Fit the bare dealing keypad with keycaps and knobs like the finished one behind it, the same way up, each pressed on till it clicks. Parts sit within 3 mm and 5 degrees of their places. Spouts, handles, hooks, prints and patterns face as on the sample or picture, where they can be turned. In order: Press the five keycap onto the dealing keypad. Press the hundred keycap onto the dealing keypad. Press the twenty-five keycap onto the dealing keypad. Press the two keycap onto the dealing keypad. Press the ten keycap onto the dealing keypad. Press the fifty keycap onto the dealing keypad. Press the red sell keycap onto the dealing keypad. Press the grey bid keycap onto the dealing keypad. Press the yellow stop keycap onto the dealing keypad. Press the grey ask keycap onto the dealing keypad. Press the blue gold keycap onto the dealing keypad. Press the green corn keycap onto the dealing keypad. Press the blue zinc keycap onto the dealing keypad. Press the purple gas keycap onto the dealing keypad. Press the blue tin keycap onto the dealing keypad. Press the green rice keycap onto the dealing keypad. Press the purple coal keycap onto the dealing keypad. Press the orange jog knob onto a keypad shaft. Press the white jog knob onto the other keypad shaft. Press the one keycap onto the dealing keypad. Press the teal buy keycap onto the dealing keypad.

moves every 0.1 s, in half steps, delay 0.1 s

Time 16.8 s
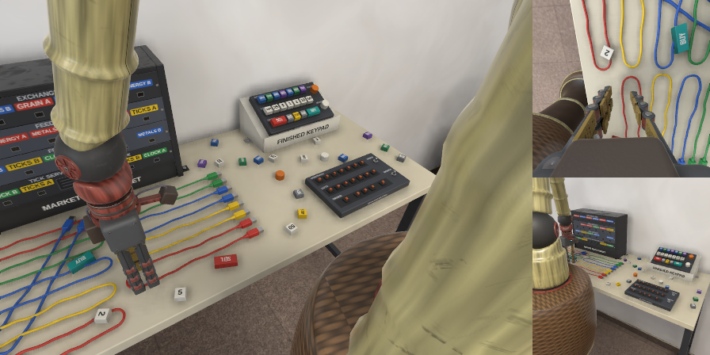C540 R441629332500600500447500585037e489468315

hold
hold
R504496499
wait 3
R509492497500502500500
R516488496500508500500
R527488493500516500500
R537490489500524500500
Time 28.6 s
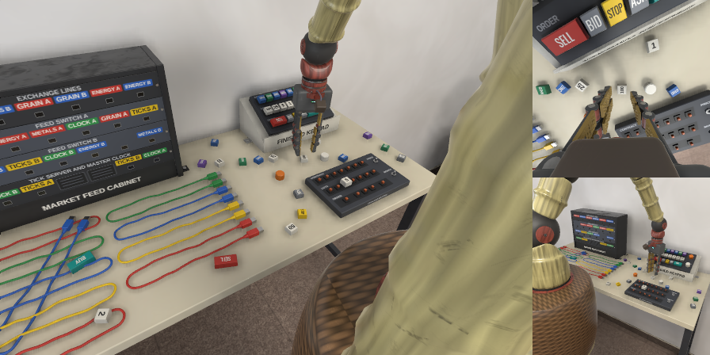C540 R526628438500600499599500515037e539477372

hold
hold
hold
hold
hold
R504508499501502499500
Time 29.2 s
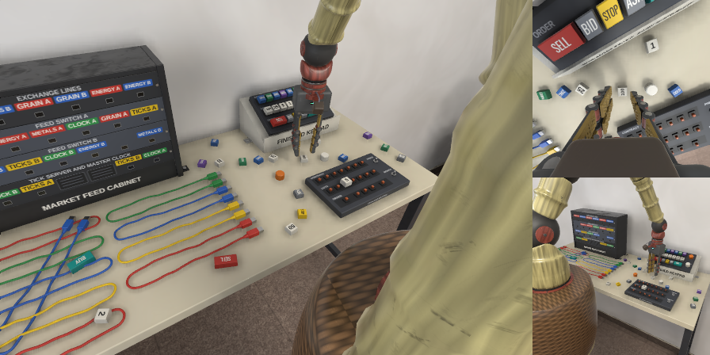C540 R526628439500600500599500513037e539478373

R506518500
R506526500500502500500
R503526500500502500483
R501520499
R501512499501500501479
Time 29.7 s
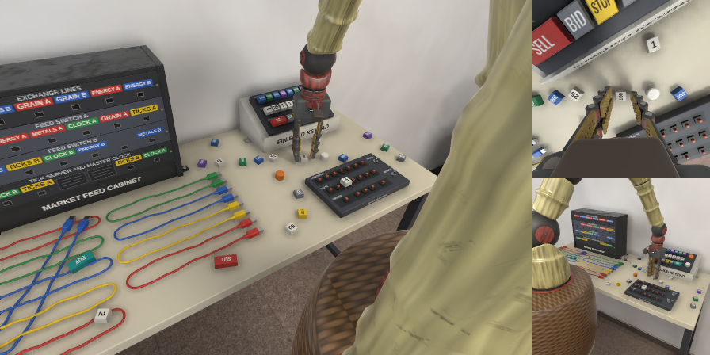C540 R527634439501600500599499511037e539482375

hold
hold
R500496497
R500498497
hold
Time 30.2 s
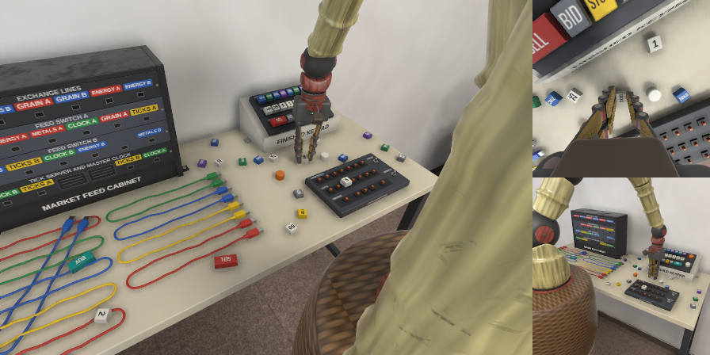C540 R527636439500600500599500511022e539483376

R501496499
R501486499
R503472494500502500500
R507452479500514500500
R513440459500530500500
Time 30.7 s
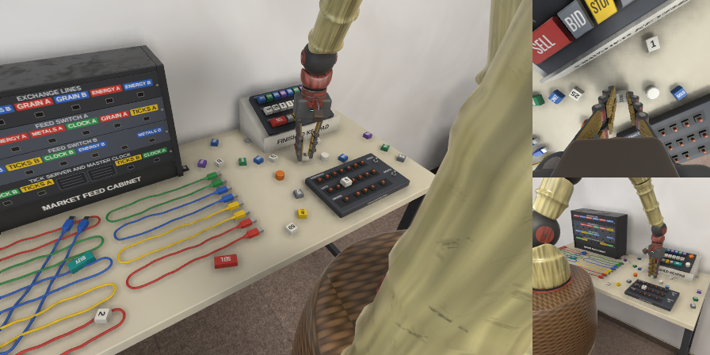C540 R527632438500600500600500509022e539481374

R520444438499548499500
R528460422497560500500
R529476418497566500500
R529484418499568499500
R529492418499568499500
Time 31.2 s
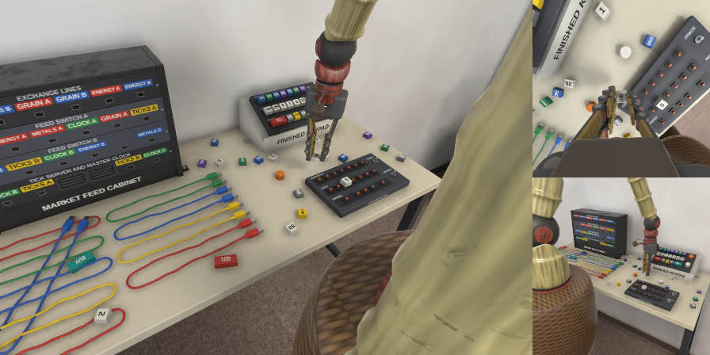C540 R533622420500600500592500460022e543468361

R528496417499566499500
R526502424497560500500
R522506437500552500500
R516512456500536500500
R509512475500520500500
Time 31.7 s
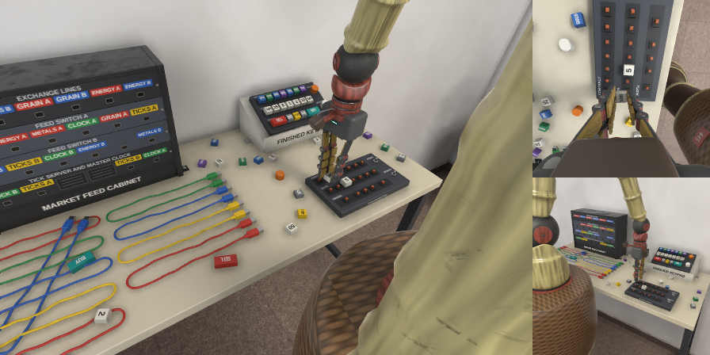C540 R539623401500600501558500419022e546461352

R504508487
R503502494499502499500
hold
hold
hold
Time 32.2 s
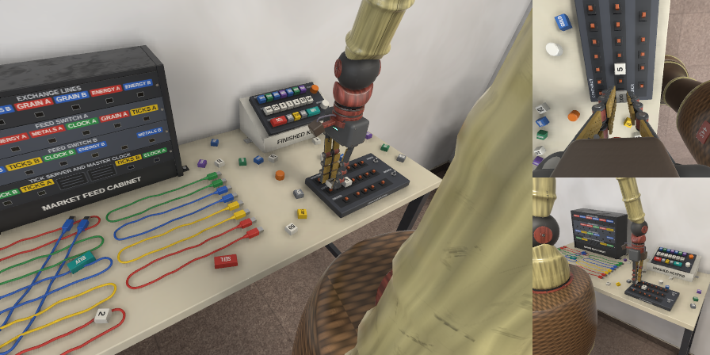C540 R540624399501600500553499415022e546462352

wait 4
R503500497
R506506500
R506510500
R503510500501502501500
R501510499
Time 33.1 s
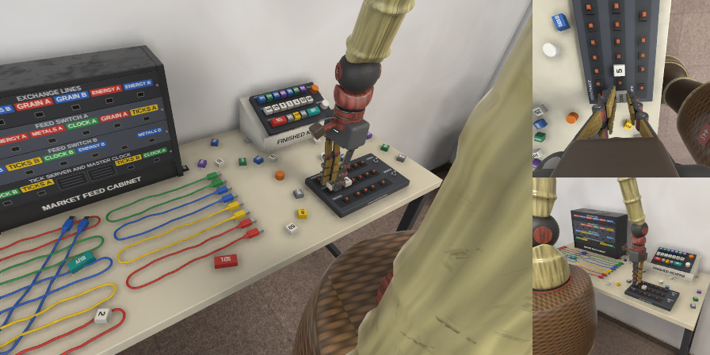C540 R541626399501600500553499415022e547463353

R501512499
R501512499
R501514496
R503520494
R501526493
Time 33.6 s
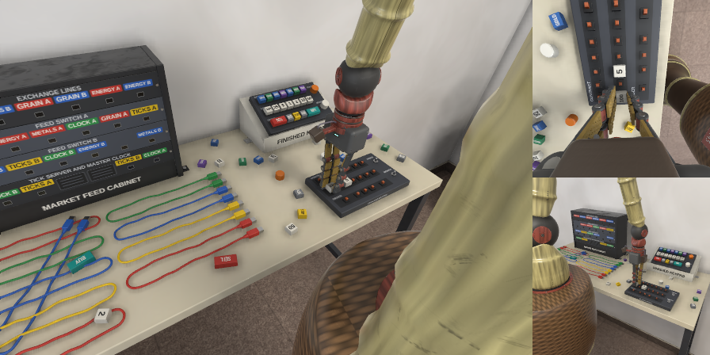C540 R541628399500600501553501415022e547465355

R503528492
hold
hold
hold
R504504493497500500510
